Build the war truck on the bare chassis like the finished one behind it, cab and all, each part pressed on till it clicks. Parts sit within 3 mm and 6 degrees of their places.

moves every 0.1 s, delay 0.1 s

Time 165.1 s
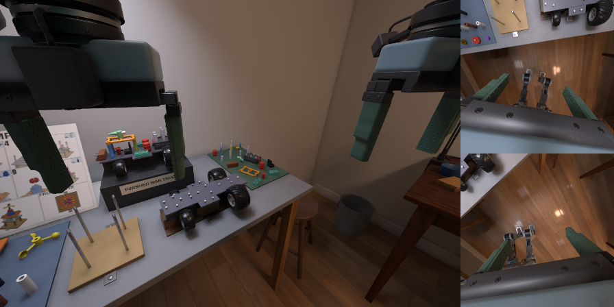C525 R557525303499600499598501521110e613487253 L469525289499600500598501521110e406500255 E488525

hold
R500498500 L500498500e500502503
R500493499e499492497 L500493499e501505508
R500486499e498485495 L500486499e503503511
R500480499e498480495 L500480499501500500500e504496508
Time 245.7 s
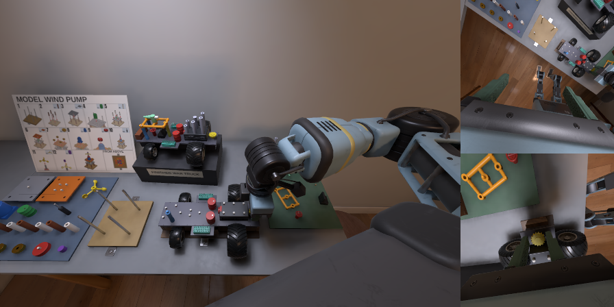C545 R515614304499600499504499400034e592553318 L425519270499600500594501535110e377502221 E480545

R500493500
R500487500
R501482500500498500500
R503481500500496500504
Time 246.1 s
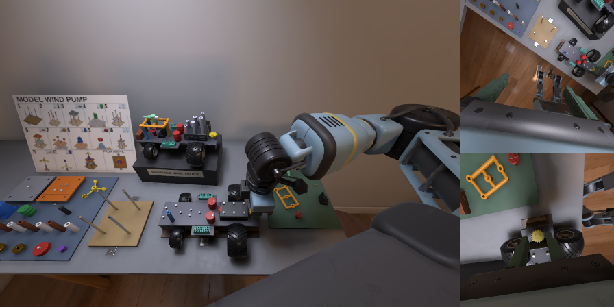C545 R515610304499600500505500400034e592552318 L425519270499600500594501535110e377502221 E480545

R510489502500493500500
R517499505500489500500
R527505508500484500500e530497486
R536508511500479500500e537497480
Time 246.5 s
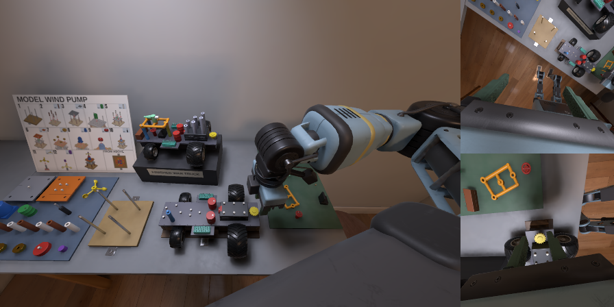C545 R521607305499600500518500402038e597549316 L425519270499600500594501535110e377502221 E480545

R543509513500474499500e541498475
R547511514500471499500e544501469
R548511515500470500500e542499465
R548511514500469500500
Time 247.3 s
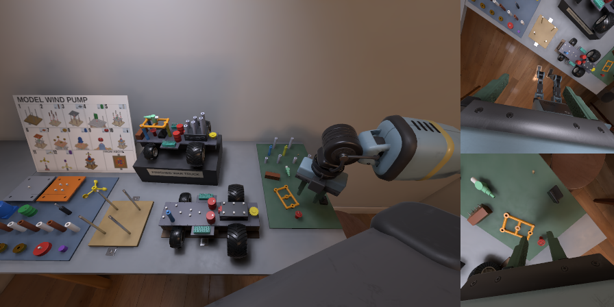C545 R558616317499600499584500445038e630548290 L424520270499600500594501535110e377502221 E480545

R539509511500474500500
R532507509500478500500
R523505507500485500500
R515503504500492499500
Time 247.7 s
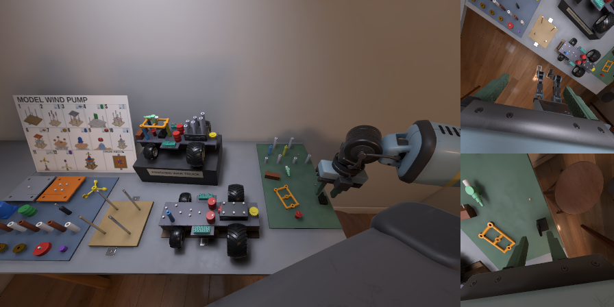C545 R577620323500600499599500484038e637546278 L424519270499600500594501535110e377502221 E480545

R507502502500496499500
hold
R500500500
hold
hold
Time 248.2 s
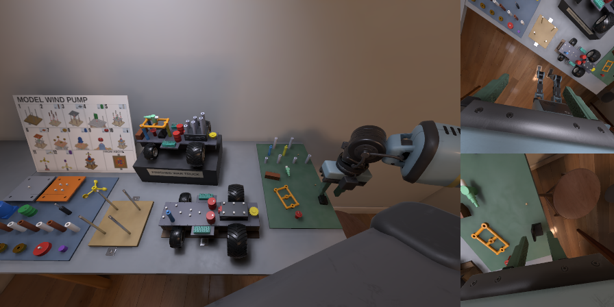C545 R580621324500600499599500489038e638546276 L424519270499600500594501535110e377502221 E480545

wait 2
R500506500
R500513500
R500520500
R500523500
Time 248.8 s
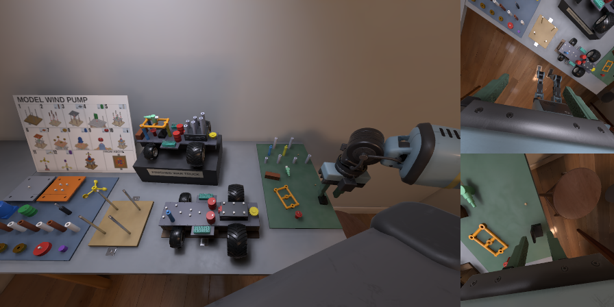C545 R580623324500600499599500489038e638546277 L424519270499600500594501535110e377502221 E480545

R500520500
R500513500
R501506500
R501502500
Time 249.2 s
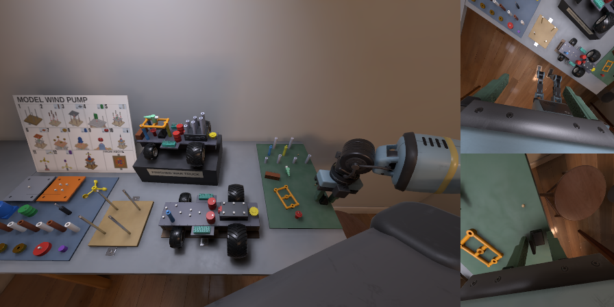C545 R579632323500600499599500489038e636548279 L424519270499600500594501535110e377502221 E480545

hold
R500500500500500500462
hold
hold
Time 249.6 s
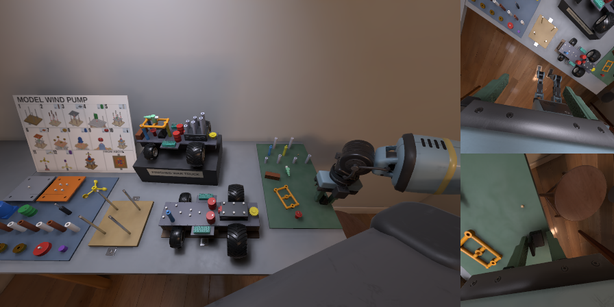C545 R580632324500600499599500489030e636548279 L424519270499600500594501535110e377502221 E480545

hold
hold
hold
R497494500500503500500
R492487499500508500500
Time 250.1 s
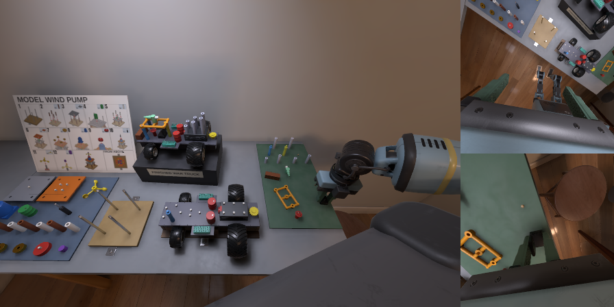C545 R580632323500600499599500488023e636548279 L424519270499600500594501535110e377502221 E480545

R481485498500515500500
R470485496500523500500
R460484495500531500500
R455483494500535501500e481500529
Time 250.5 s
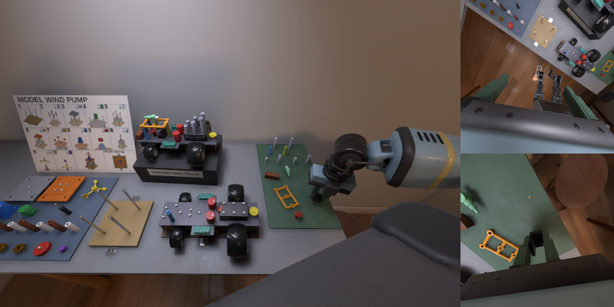C545 R570625322500600499592500461023e634548283 L424519270499600500594501535110e377502221 E480545

R453483493500537501500
R454482494500538500500
R454482493500538500500
R453482493500538501500
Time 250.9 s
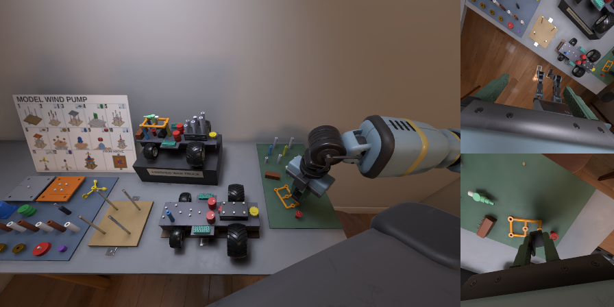C545 R552618319500600500563500423023e625548296 L425519270499600500594501535110e377502221 E480545

R453482492500538501500
R454482492500538501500
R454483492500537500500e459496528
R453484491499537500500e456495526
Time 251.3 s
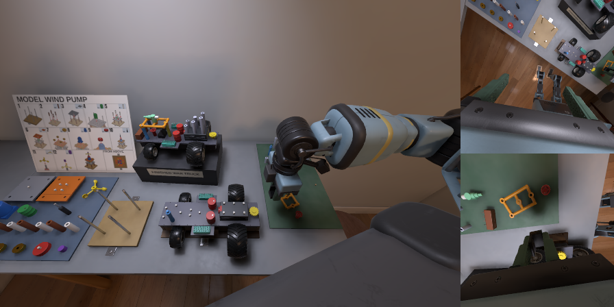C545 R531610316500600500511501401023e609549309 L425519270499600500594501535110e377502221 E480545

R452486491500538501500e452496523
R452490490500538500500e450498520
R450494490500538500500e448499517
R449497491500538501500
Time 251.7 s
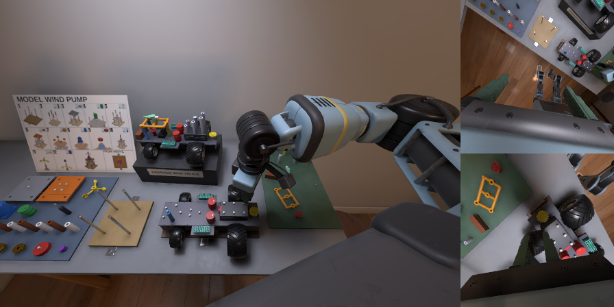C545 R508604311500600500450500413023e588548320 L424519270499600500594501535110e377502221 E480545

R449500490500538501500
R449501490500537500500
R452502491500535500500
R456504492500532501500
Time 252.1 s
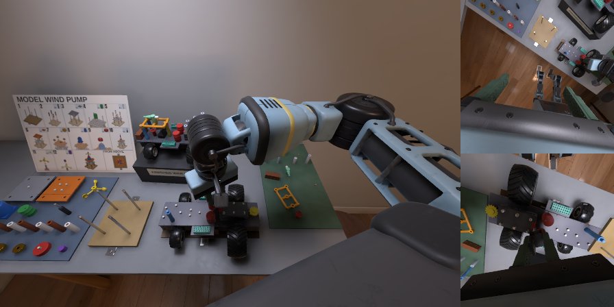C545 R485604306501600500411501453023e564549324 L425519270499600500594501535110e377502221 E480545

R463510494500528501500
R471516496500524500500
R481517498500517500500
R491513499500509501500
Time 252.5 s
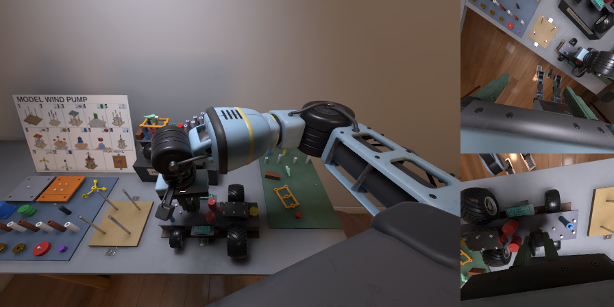C545 R470609303501600500400501492023e547552322 L425519270499600500594501535110e377502221 E480545

R497507499500504501500
hold
R500500500
hold
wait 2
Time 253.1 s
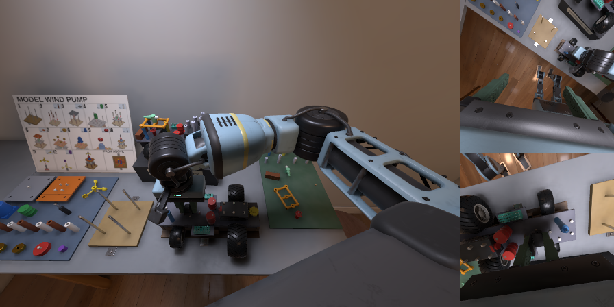C545 R469611303500600500400500497023e545554321 L425519270499600500594501535110e377502221 E480545

hold
R501504500
R501507500e500500500
R501508500
R500507500
R501509500
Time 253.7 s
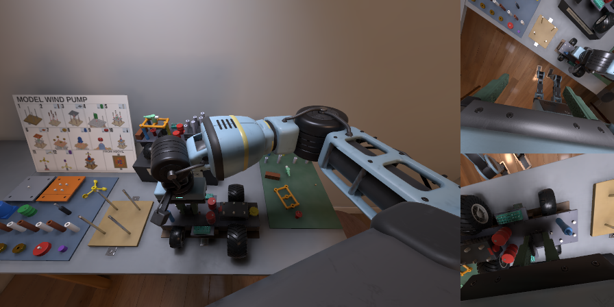C545 R469613303500600500400500497023e545555321 L425519270499600500594501535110e377502221 E480545

R503513501
R503514501500500499500
R504515501
R504516502
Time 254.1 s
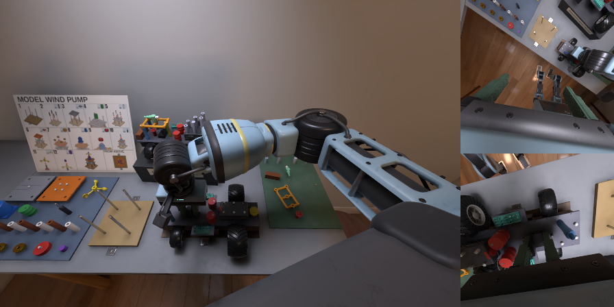C545 R469616303500600500400500497023e545556321 L425519270499600500594500535110e377502222 E480545

hold
hold
R503509501
R501502500500500499510
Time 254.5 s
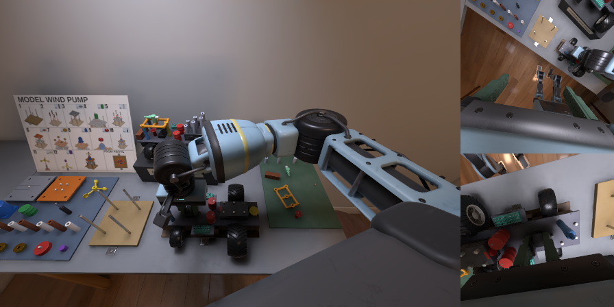C545 R469616303499600500400499497023e545556322 L424519270499600500594501535110e377502222 E480545

R501500500500500499504
R501498500
R502492500
R501483500
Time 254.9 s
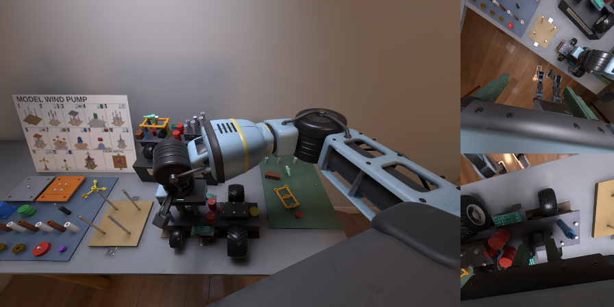C545 R469615303499600500400499497027e545556321 L425519270499600500594501535110e377502221 E480545

R500471500
R500463500
R501465500
R503472501499501499540
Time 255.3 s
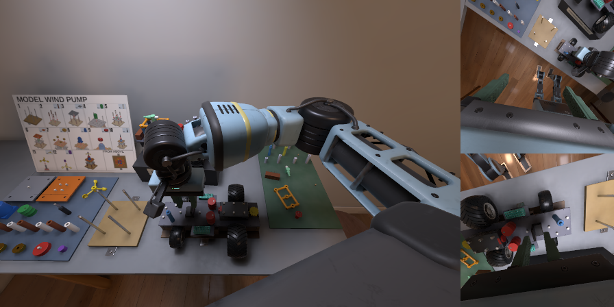C545 R469602303500600500400500497027e545550322 L425519270499600500594501535110e377502221 E480545

R509485506499501500540
R518497512500502500533
R529504518500503500500
R538507523500503500500
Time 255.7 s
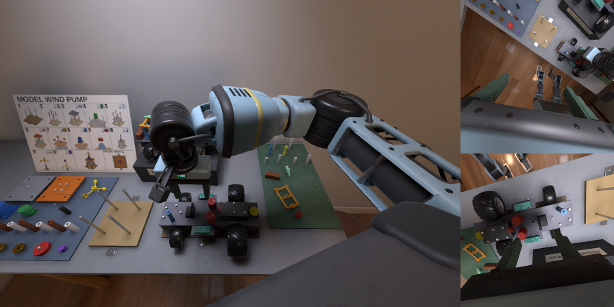C545 R474597306500600499400500499066e550546323 L425519270499600500594500535110e377502221 E480545

R543508527500503500500e547501502
R546508529500504500500
R547508529500505500500
R547508529500504499500
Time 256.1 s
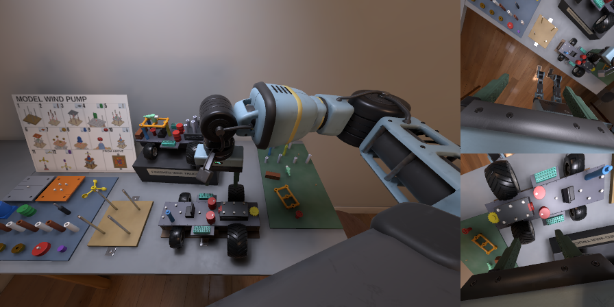C545 R494600319500600500400500505070e569547323 L425519270499600500594500535110e377502221 E480545

R547509530500504499500
R547509530500504500500
R546513529500505500500e539501486
R545518528500505500500
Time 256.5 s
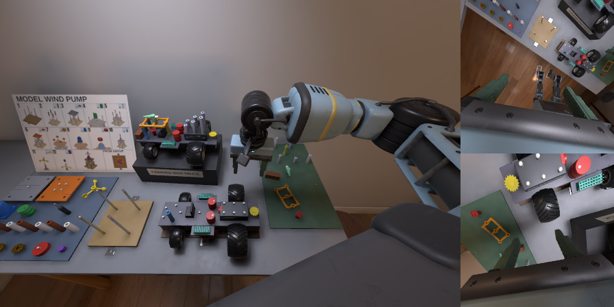C545 R515604332500600499401500512070e589549319 L425519270499600500594500535110e377502221 E480545

R543524527500504500500
R539529525500504499500
R533529522501504499500
R527526517501503500500
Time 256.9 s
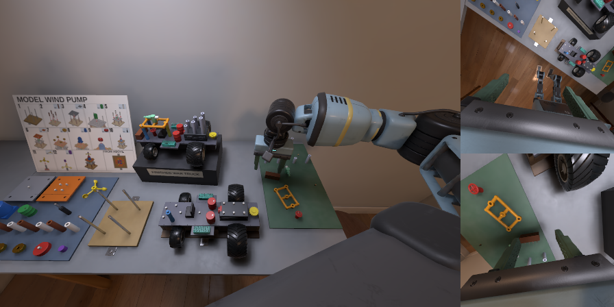C545 R531614343500600499402500518070e602552313 L424519270499600500594501535110e377502221 E480545

R518521511500502500500
R509515506
R503508502
hold
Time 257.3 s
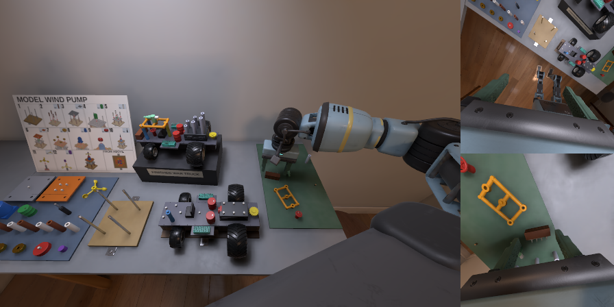C545 R539624348500600499402501521070e606555311 L424519270499600500594501535110e377502221 E480545

R499500500
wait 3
R500504500
R500508500
R500512500
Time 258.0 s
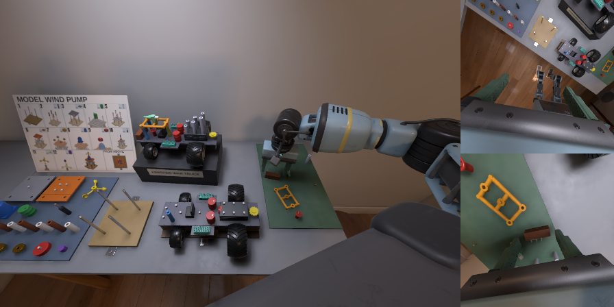C545 R539625348500600499402501521070e606556311 L425519270499600500594501535110e377502221 E480545

R500514500
R500513500501500500500
R499509500
hold
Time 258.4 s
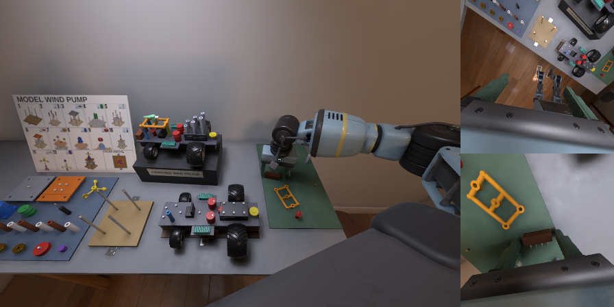C545 R539630348500600499402501521070e605558311 L425519270499600500594501535110e377502221 E480545

hold
R500500500500501500460
R501500500500501500460
R500500500500500500460
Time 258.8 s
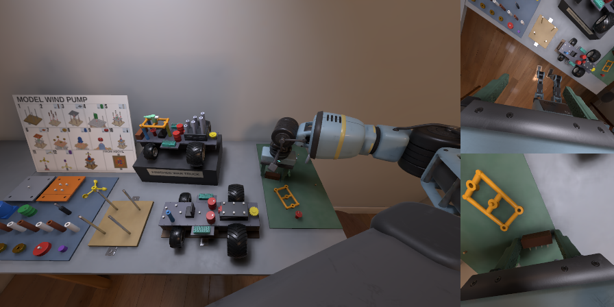C545 R539631348500600500402500521060e605559311 L425519270499600500594501535110e377502221 E480545

R500500500500500500490
R500500500500500500490
R500500500500500500490
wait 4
R498493499500498500500e501492501
R495484497500495500500e500490502
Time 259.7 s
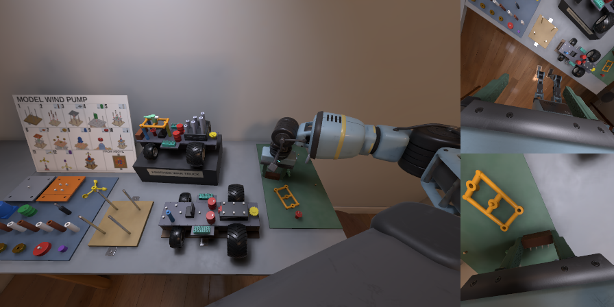C545 R539631348500600500402500522055e605559311 L425519270499600500594501535110e377502221 E480545

R487475493500489500500
R478471488500484500500
R471465486500480500500
R469464484499478500500
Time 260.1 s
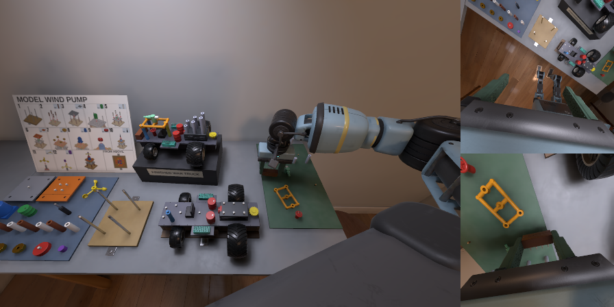C545 R533621345500600500400500506055e603554313 L425519270499600500594501535110e377502221 E480545

R471468485499480500500
R474475487500483500500
R471484486500483500500
R465490483500482500500e472494511
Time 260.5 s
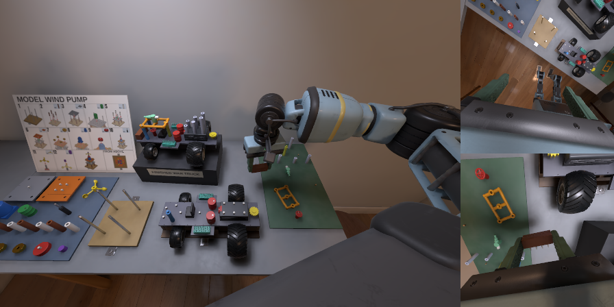C545 R521608339500600500403500476055e596550317 L425519270499600500594501535110e377502221 E480545

R458493480500479500500
R452493478500477500500
R450493476500476500500
R449492476500476501500
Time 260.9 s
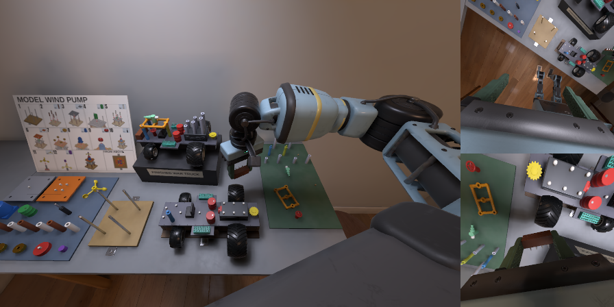C545 R503604330501600500415500447055e580549322 L424519270499600500594501535110e377502221 E480545

R450492476500476501500
R450493475500475500500e450493501
R450493475500475500500
R449493476500476500500
